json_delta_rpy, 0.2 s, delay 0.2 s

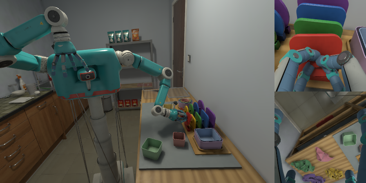R 355 0 1386, 0 0 -100, 0 100 0, 126, tips 0 -73 123, 72 0 123, 0 72 123, -72 0 123. L 212 633 956, 14 93 -33, 68 15 71, 9, tips 0 1 116, 9 0 121, 0 -22 125, -10 0 121. Base. Camera 1001 215 1485, -93 11 -34, 15 99 -9

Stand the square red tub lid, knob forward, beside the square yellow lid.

{"left": {"position": {"x": -1.3, "y": 1.9, "z": -4.2}, "rotation": {"roll": 1.1, "pitch": 0.3, "yaw": -1.0}, "grip": 0.00}}
